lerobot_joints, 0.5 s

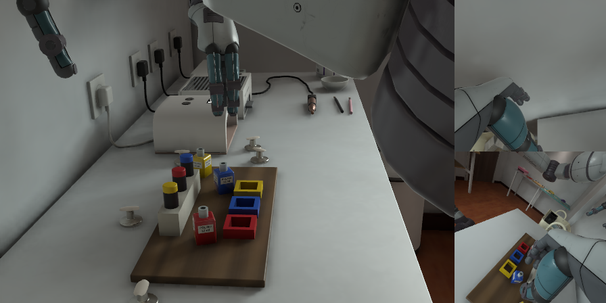R joints 64 87 -33 126 114 -62 -47, 512 -325 166, 0 3 -100, 21 98 3, 41, tips 21 27 153, 34 88 155, 9 89 154. L joints 116 24 -66 97 51 -97 62, 819 -22 310, 0 0 -100, -100 0 0, 119, tips 22 14 152, 30 -130 154, 6 -130 154. Torso joints 353. Camera 702 543 408, -20 -91 -35, -97 23 -4
{"right_j1.pos": 64.0, "right_j2.pos": 87.0, "right_j3.pos": -32.8, "right_j4.pos": 125.8, "right_j5.pos": 114.4, "right_j6.pos": -62.1, "right_j7.pos": -47.1, "right_grip.pos": 35, "right_thumb_x.pos": 21.5, "right_thumb_y.pos": 27.2, "right_thumb_z.pos": 153.3, "right_index_x.pos": 33.8, "right_index_y.pos": 88.4, "right_index_z.pos": 154.7, "right_middle_x.pos": 8.6, "right_middle_y.pos": 89.0, "right_middle_z.pos": 154.3, "left_j1.pos": 115.8, "left_j2.pos": 23.8, "left_j3.pos": -65.6, "left_j4.pos": 96.9, "left_j5.pos": 51.0, "left_j6.pos": -96.9, "left_j7.pos": 61.9, "left_grip.pos": 100, "left_thumb_x.pos": 21.6, "left_thumb_y.pos": 13.5, "left_thumb_z.pos": 151.9, "left_index_x.pos": 29.9, "left_index_y.pos": -129.6, "left_index_z.pos": 153.6, "left_middle_x.pos": 5.8, "left_middle_y.pos": -130.2, "left_middle_z.pos": 154.5, "t1.pos": 353.2}

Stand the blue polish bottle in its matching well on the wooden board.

{"right_j1.pos": 67.9, "right_j2.pos": 73.2, "right_j3.pos": -35.5, "right_j4.pos": 121.0, "right_j5.pos": 110.4, "right_j6.pos": -75.3, "right_j7.pos": -57.0, "right_grip.pos": 35, "right_thumb_x.pos": 21.5, "right_thumb_y.pos": 27.0, "right_thumb_z.pos": 153.5, "right_index_x.pos": 33.7, "right_index_y.pos": 88.5, "right_index_z.pos": 154.8, "right_middle_x.pos": 8.6, "right_middle_y.pos": 88.8, "right_middle_z.pos": 154.5, "left_j1.pos": 115.8, "left_j2.pos": 23.8, "left_j3.pos": -65.6, "left_j4.pos": 96.9, "left_j5.pos": 51.1, "left_j6.pos": -96.9, "left_j7.pos": 61.9, "left_grip.pos": 100, "left_thumb_x.pos": 21.6, "left_thumb_y.pos": 13.5, "left_thumb_z.pos": 151.9, "left_index_x.pos": 29.9, "left_index_y.pos": -129.6, "left_index_z.pos": 153.6, "left_middle_x.pos": 5.8, "left_middle_y.pos": -130.2, "left_middle_z.pos": 154.5, "t1.pos": 353.5}
